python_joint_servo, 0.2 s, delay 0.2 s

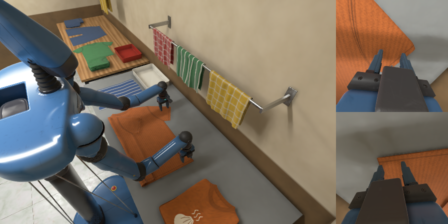R joints 1 19 94 0 -108 91, 556 -224 41, 8 0 -100, -100 4 -8, 50. L joints 4 43 54 0 -94 84, 683 258 43, 5 0 -100, 100 -4 5, 50. Torso joints 642. Base. Camera 96 -756 1133, 38 61 -70, 85 -53 -1
right.servo_j([0.017, 0.327, 1.643, -0.002, -1.890, 1.591])
right.gripper.move(0.050)
left.servo_j([0.071, 0.749, 0.938, 0.004, -1.640, 1.461])
left.gripper.move(0.050)
torso.move(0.642)
base.move(0.000, 0.000, 0.000)

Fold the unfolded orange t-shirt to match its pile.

right.servo_j([0.024, 0.379, 1.497, 0.000, -1.869, 1.585])
left.servo_j([0.068, 0.847, 0.679, 0.002, -1.524, 1.463])
